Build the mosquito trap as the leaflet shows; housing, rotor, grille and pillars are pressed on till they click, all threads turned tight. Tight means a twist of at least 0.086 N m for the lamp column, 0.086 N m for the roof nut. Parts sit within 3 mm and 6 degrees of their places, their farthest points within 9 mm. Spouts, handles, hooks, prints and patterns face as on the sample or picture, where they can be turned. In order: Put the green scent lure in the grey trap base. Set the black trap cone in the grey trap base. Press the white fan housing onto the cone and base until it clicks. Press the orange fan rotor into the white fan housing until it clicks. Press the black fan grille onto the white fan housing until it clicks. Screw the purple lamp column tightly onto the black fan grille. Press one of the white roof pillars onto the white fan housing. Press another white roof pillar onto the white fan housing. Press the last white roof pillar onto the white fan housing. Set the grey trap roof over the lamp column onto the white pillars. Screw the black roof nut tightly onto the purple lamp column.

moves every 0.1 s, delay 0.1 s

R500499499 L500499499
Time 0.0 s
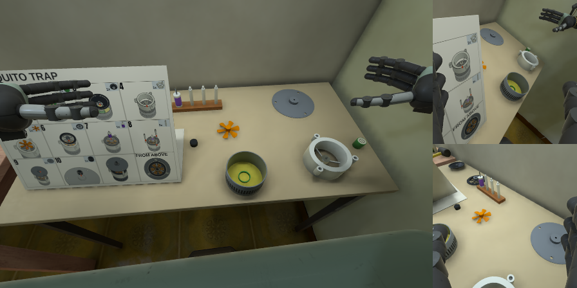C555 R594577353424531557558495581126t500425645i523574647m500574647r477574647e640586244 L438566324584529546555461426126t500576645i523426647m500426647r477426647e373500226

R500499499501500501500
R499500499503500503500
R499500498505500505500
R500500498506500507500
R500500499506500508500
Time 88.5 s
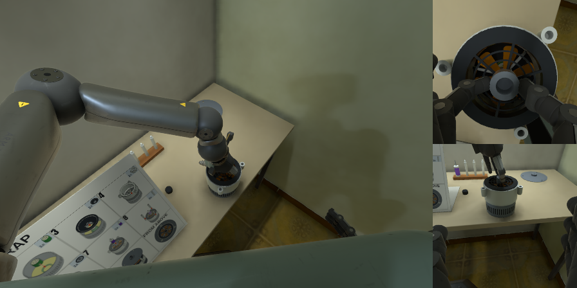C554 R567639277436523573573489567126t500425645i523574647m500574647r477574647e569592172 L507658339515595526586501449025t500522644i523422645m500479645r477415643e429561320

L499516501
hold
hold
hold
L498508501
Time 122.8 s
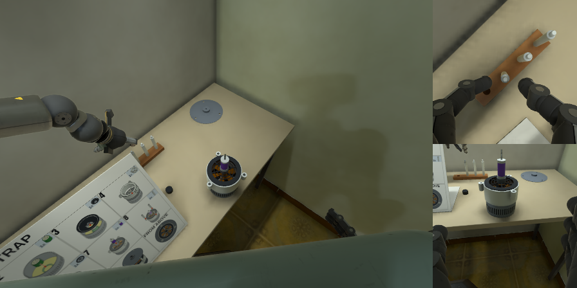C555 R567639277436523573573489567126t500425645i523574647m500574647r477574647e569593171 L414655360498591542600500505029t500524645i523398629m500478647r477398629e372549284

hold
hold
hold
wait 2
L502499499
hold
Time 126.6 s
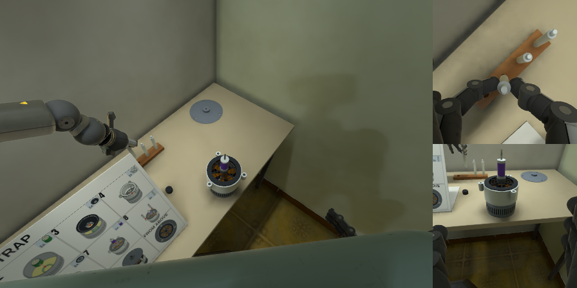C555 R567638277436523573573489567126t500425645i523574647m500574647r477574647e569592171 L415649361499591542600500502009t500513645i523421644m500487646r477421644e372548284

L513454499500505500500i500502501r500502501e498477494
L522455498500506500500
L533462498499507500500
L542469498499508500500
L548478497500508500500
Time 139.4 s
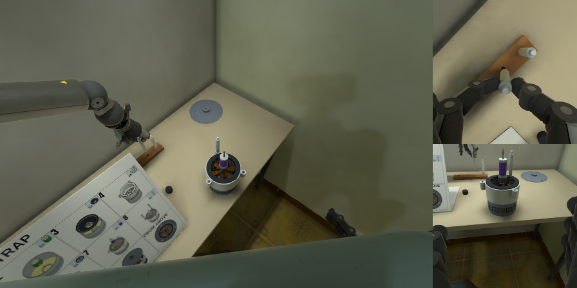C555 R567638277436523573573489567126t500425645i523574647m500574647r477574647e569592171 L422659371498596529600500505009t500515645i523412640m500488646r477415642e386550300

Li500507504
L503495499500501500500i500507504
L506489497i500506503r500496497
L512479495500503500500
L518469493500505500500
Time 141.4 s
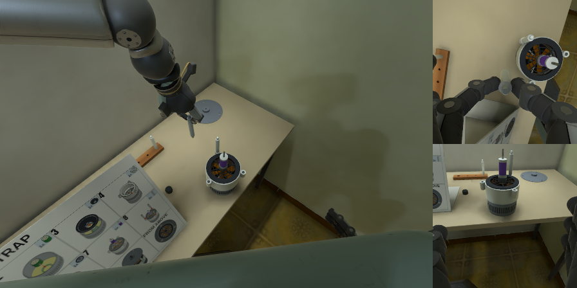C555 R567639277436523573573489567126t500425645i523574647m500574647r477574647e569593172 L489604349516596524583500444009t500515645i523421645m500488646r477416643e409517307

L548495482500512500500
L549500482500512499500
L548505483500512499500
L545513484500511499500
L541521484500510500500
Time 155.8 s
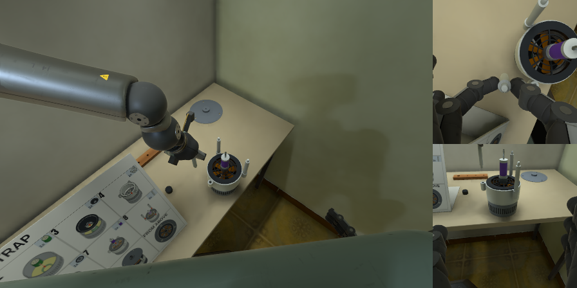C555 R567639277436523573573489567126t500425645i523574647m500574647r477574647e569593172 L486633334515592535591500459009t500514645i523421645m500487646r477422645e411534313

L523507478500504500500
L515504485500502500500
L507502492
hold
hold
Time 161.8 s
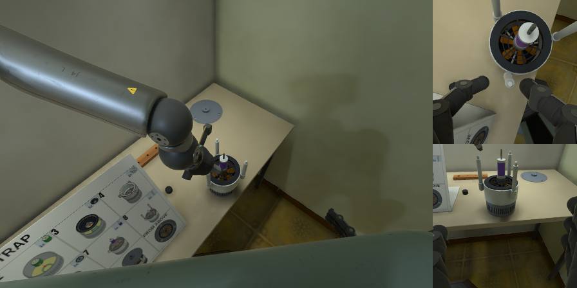C554 R567639277436523573573489567126t500425645i523574647m500574647r477574647e568593172 L490631329515592537590503457040t500529645i523401632m500471647r477401632e414530314

L467501535499495500500i500498498r500498498
L465505537499494500500
L465508537499493500500i500498498r500498498
L466511536500493501500i500498498r500496496
L468514535500493501500r500496496
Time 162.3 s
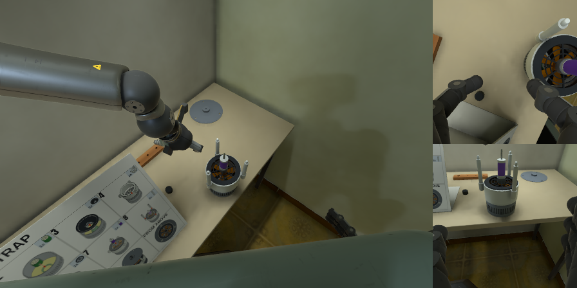C555 R567638277436523573573489567126t500425645i523574647m500574647r477574647e569592171 L473633349511593536594502467049t500534645i523400632m500468646r477401632e400534308

L468517534499492500500i500496496e491510497
L468520534499492500500i500496496
L469522532500493500500
L471526530500493500500
L472529530500492500500
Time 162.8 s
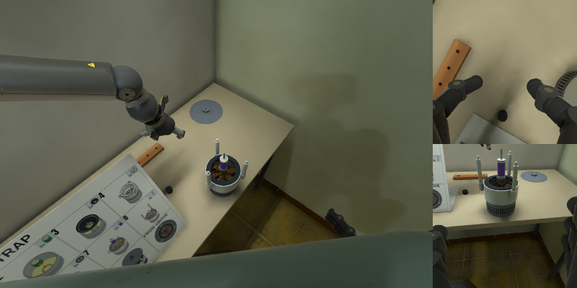C555 R567639277436523573573489567126t500425645i523574647m500574647r477574647e569593171 L455644368506593535598502480049t500534645i523400632m500468646r477401632e396543307

L475532528499493500500
L476535525499494500500
L479535522500495500500
L482533519501496500500
L487524513501497500500
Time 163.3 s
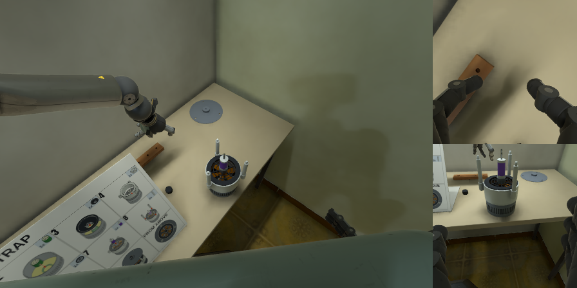C555 R567639277436523573573489567126t500425645i523574647m500574647r477574647e569592171 L442663382502594534600501492049t500534645i523400632m500468646r477401632e401555310

L492516508
L496507503
hold
hold
hold
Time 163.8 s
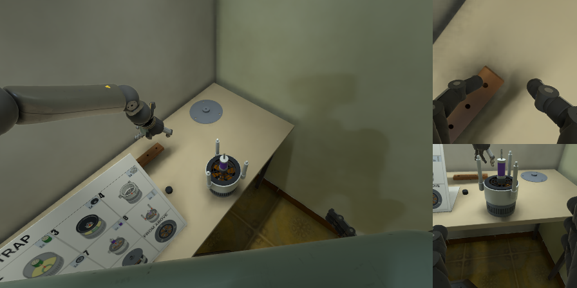C555 R567639277436523573573489567126t500425645i523574647m500574647r477574647e569592171 L438669385501594534600501493049t500534645i523400632m500468646r477401632e402559311

hold
B502498500
B508493500
B516484500
L502501502 B524476499
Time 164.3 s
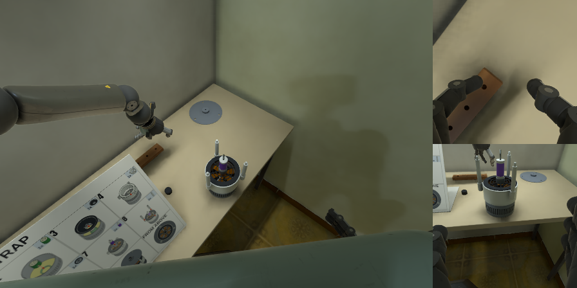C554 R568638278436523573573488567126t500425645i523574647m500574647r477574647e570593173 L439669386501594535600501494049t500534645i523400632m500468646r477401632e404559313

B532469499
B538463499
B543459499
B546456499
B546455499
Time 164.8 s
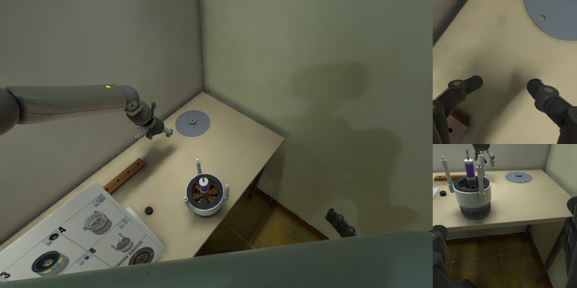C555 R567639277436523573573489567126t500425645i523574647m500574647r477574647e569593172 L438669386501594534600501493049t500534645i523400632m500468646r477401632e402559311

B546456499
B543458499
B541461499
B535465499
B529472499
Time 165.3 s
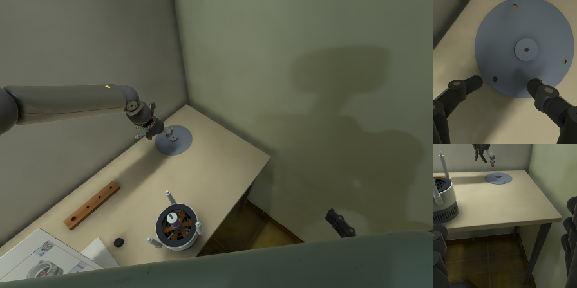C555 R567639276436523573573489567126t500425645i523574647m500574647r477574647e568592170 L438670385501594534600502493049t500534645i523400632m500468646r477401632e401559310

B522479499
B514487499
hold
hold
hold
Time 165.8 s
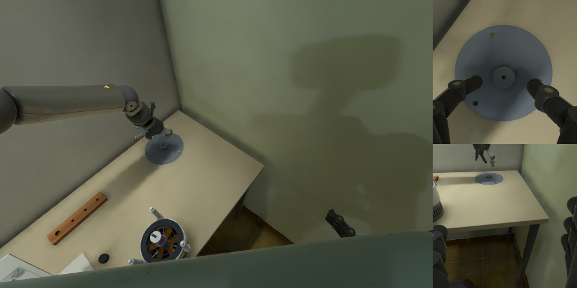C555 R567639276436523573573489567126t500425645i523574647m500574647r477574647e568592171 L438669385501594535600501494049t500534645i523400632m500468646r477401632e402559310

hold
hold
hold
hold
hold
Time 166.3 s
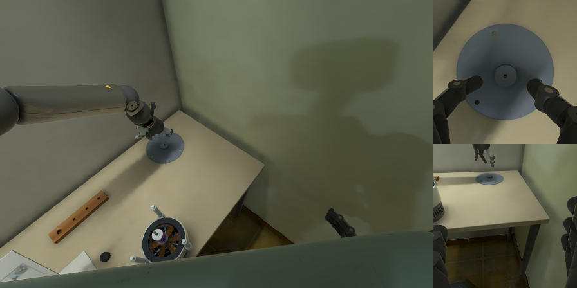C555 R567639277436523573573489567126t500425645i523574647m500574647r477574647e568593171 L438670385501594534600501493049t500534645i523400632m500468646r477401632e402559310

hold
hold
L500506499
L501514499
L501522498500501500500
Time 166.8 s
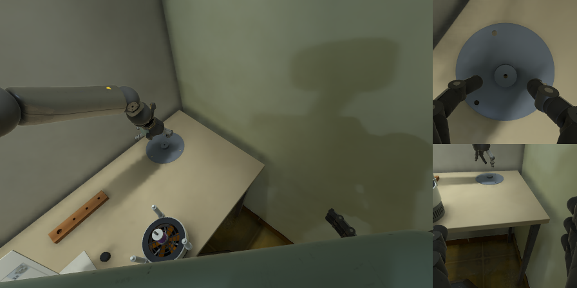C555 R567639277436523573573489567126t500425645i523574647m500574647r477574647e569592171 L438672385501594534600501493049t500534645i523400632m500468646r477401632e403561311

L501527498
L500527497
L500524497t500498500i500497497m500502500r500496497
L500518498t500495500m500505500
L500513499
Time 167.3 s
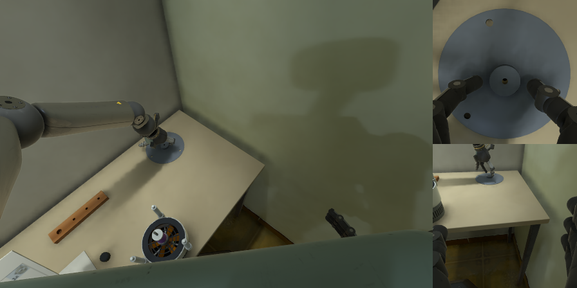C555 R567639277436523573573489567126t500425645i523574647m500574647r477574647e569592171 L439686385501594534600501493046t500533645i523401632m500469647r477399631e407570311

L500506499t500495500m500505500
Lt500495500m500505500
L500499499t500495500m500505500
Lt500499500m500501500
Lt500496499i500497497m500506499r500501501
Lt500492498i500501500m500512497r500504504
Lt500489497i500504503m500517495r500506505
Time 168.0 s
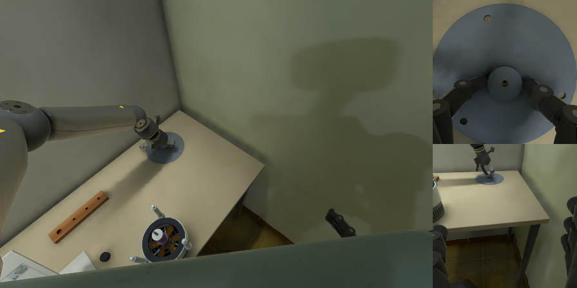C555 R567639277436523573573489567126t500425645i523574647m500574647r477574647e569592171 L439688385501594534600501493037t500528645i523401633m500474647r477398629e408571312

L500498499i500505504r500507506
L500493499t500488497i500504503m500517495r500508506
L500486499i500503502r500506504
L499478497501501500500r500505503
L497471495500502500500r500505503
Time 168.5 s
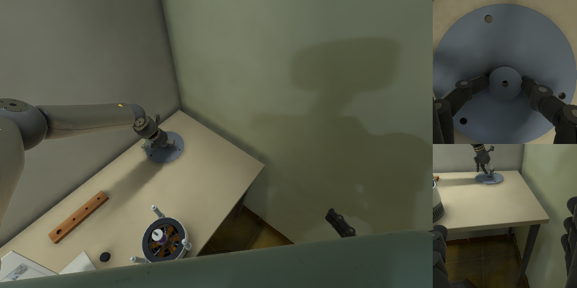C555 R567639277436523573573489567126t500425645i523574647m500574647r477574647e569592171 L439684384501594535600501492034t500527645i523411640m500475647r477409639e405567311

L495464491500503500500i500499499r500506504
L495457488500504500500r500507504
L493453487500505500500
L493451487499506500500
L494451487499506500500
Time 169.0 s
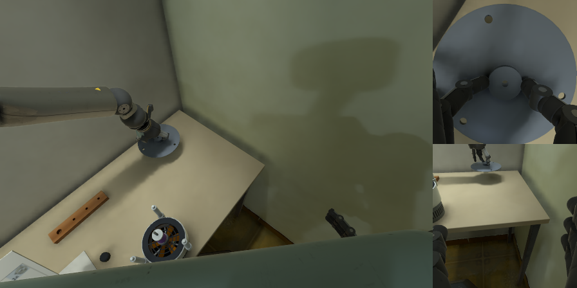C555 R567639277436523573573489567126t500425645i523574647m500574647r477574647e569592171 L436663379504594535599502485034t500527645i523415643m500475647r477417643e393551306

L494452487500506500500r500502501
L494451487500506500500
L494453487499506500500
L494455488499505500500
L495461489499504500500e490477485
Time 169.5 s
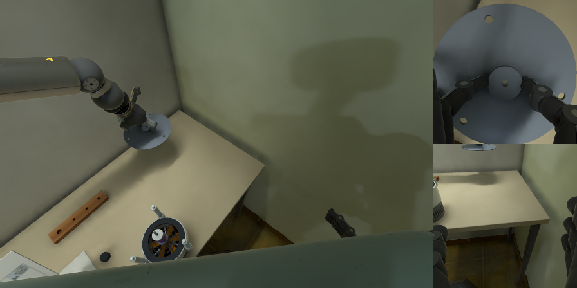C555 R567639277436523573573489567126t500425645i523574647m500574647r477574647e569592171 L433637372508594534597502474034t500527645i523416643m500475647r477419644e383536296

L496470491e494482489
L498480494500501500500e496489492
L499490497
L500496499
hold
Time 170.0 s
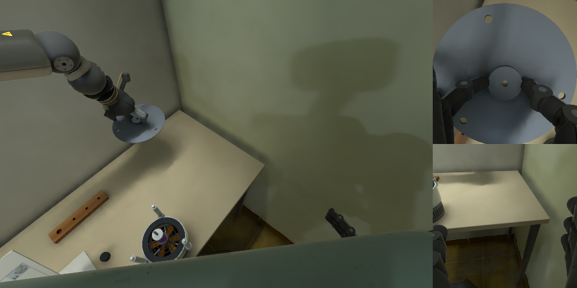C555 R567639277436523573573489567126t500425645i523574647m500574647r477574647e569592172 L431625369509594533596501471034t500527645i523415643m500475647r477419644e381531292

hold
hold
hold
hold
L502499499
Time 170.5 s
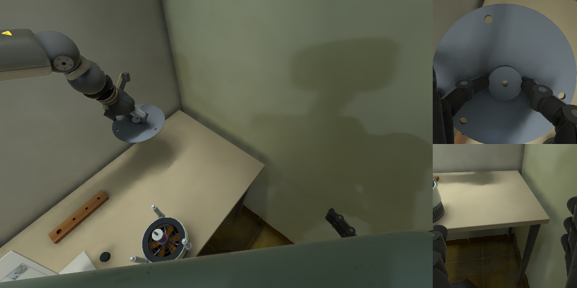C555 R567639277436523573573489567126t500425645i523574647m500574647r477574647e569592171 L431625369509594533596501471034t500527645i523415643m500475647r477419644e381531292

hold
L501498499
hold
hold
B497499502
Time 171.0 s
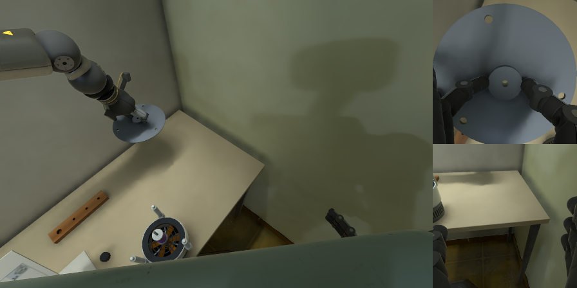C555 R567639277436523573573489567126t500425645i523574647m500574647r477574647e569592171 L432625369509594533596501471034t500527645i523415643m500475647r477419644e382531292

B489495507
B478490515
B466485523
B456480529
B449476534
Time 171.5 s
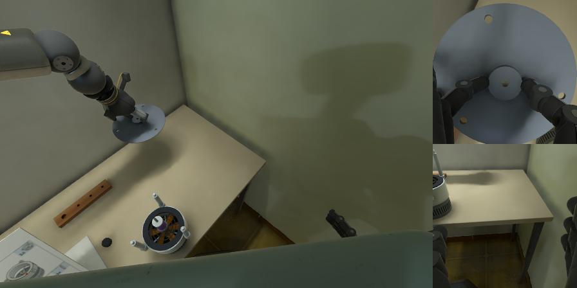C555 R568638276436524573573489567126t500425645i523574647m500574647r477574647e567592172 L432625368509594533596501471034t500527645i523415643m500475647r477419644e381530295

B445474537
B444474538
B444474538
B448476536
B454479532
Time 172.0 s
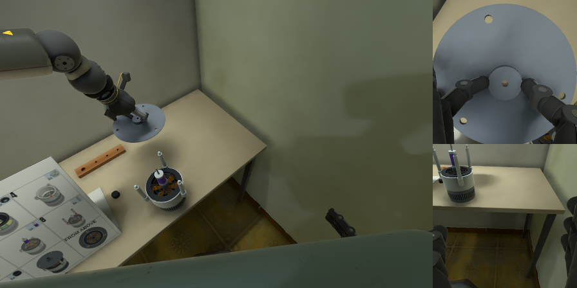C554 R567639277436523573573489567126t500425645i523574647m500574647r477574647e569593172 L432625370509594533596501471034t500527645i523415643m500475647r477419644e381531293

B463483526
B472487519
B483492511
hold
hold
